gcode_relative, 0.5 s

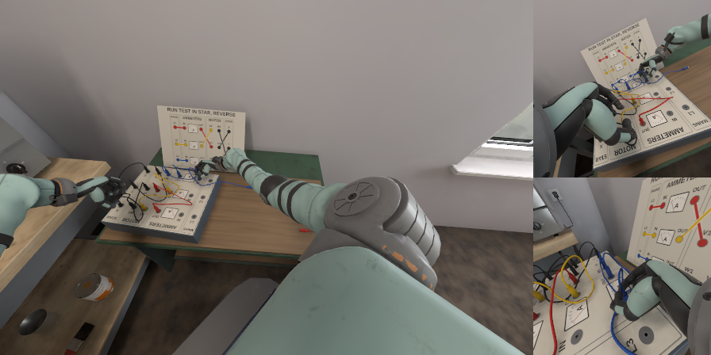R 638 -237 106, 9 86 -51, 98 -16 -10, 0, tips 16 30 90, 16 43 89, 5 38 53. L 583 3 239, -26 -27 -93, -72 69 0, 11, tips 14 -22 90, 14 -57 92, 6 -36 62. Base. Head -46 46. Camera 85 -59 698, 43 -50 -75, -72 -69 5

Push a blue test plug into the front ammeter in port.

T1 G91 G1 X1.0 Y-0.6 Z1.5 A0.0 B0.0 C0.0 S0.6
T2 G91 G1 X0.0 Y0.0 Z0.0 A0.0 B0.0 C0.0 S11.3
